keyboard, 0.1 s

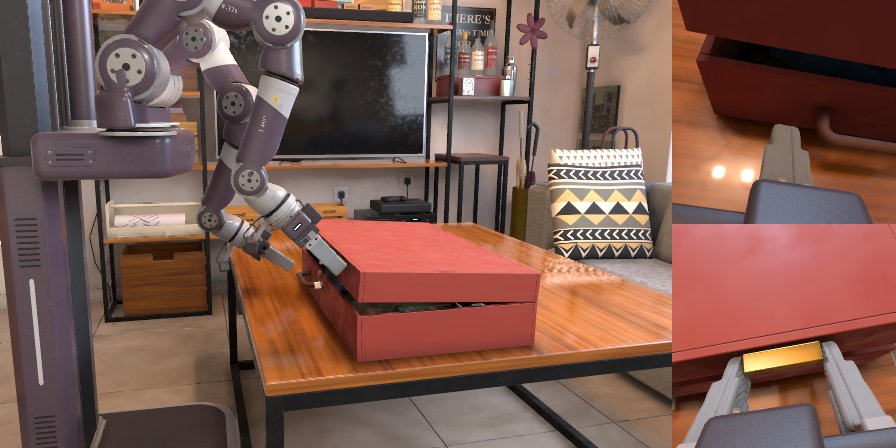R -5 266 1047, 68 73 13, 22 -3 -98, 60. L -120 357 1376, 79 58 18, 22 0 -98, 0. Base. Camera 423, 0 18 98, 100 0 0

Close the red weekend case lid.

R> a1 f3 w1 i1 q1 x10
